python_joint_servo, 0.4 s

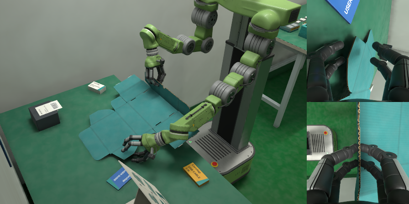R joints -9 -4 97 33 97 -164 94, 512 -44 960, 5 35 -93, 100 1 5, 0, tips 18 -4 145, 18 8 145, -18 7 145, -18 -5 144. L joints 12 41 30 20 67 -68 134, 819 187 843, 65 -51 -56, 44 -35 83, 55, tips 18 35 147, 18 -35 147, -18 -36 147, -18 36 147. Torso joints 582. Base. Camera 1249 984 1830, -45 -65 -62, -83 56 1
right.servo_j([-0.152, -0.066, 1.692, 0.577, 1.690, -2.854, 1.641])
right.gripper.move(0.000)
right.move_thumb(0.018, -0.004, 0.145)
right.move_index(0.018, 0.008, 0.145)
right.move_middle(-0.018, 0.007, 0.145)
right.move_ring(-0.018, -0.005, 0.144)
left.servo_j([0.204, 0.711, 0.520, 0.351, 1.172, -1.193, 2.345])
left.gripper.move(0.055)
left.move_thumb(0.018, 0.035, 0.147)
left.move_index(0.018, -0.035, 0.147)
left.move_middle(-0.018, -0.036, 0.147)
left.move_ring(-0.018, 0.036, 0.147)
torso.move(0.582)
base.move(0.000, 0.000, 0.000)

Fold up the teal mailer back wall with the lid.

right.servo_j([-0.149, -0.128, 1.633, 0.701, 1.651, -2.809, 1.593])
right.move_thumb(0.018, 0.020, 0.129)
right.move_index(0.018, -0.025, 0.122)
right.move_middle(-0.018, -0.027, 0.122)
right.move_ring(-0.018, 0.026, 0.122)
left.servo_j([0.166, 0.730, 0.504, 0.338, 1.185, -1.201, 2.327])
left.move_index(0.018, -0.036, 0.147)
left.move_middle(-0.018, -0.037, 0.148)
left.move_ring(-0.018, 0.036, 0.146)
